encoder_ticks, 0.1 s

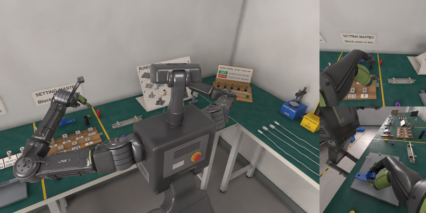R joints 64 60 -64 89 129 -104 -41, 337 -268 81, -65 -1 -76, 0 100 -1, 11, tips 15 29 125, 24 55 125, 6 54 125, -10 43 56, -22 42 51. L joints 66 68 -42 118 76 -68 75, 495 225 233, 17 -62 -76, -97 -26 0, 40, tips 15 -19 124, 24 -74 126, 6 -75 125, -10 -40 67, -21 -39 59. Torso joints 371. Base. Camera -514 393 882, 70 -43 -57, -50 -86 2
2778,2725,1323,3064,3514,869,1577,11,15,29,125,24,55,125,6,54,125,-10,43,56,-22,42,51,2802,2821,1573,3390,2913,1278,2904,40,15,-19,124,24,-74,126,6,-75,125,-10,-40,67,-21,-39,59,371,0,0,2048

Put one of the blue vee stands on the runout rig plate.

2775,2721,1322,3074,3518,865,1575,0,17,45,121,22,48,123,5,46,121,-10,42,56,-21,41,52,2802,2822,1573,3390,2913,1279,2904,40,15,-19,124,24,-74,125,6,-74,125,-10,-40,67,-21,-39,59,371,0,0,2048
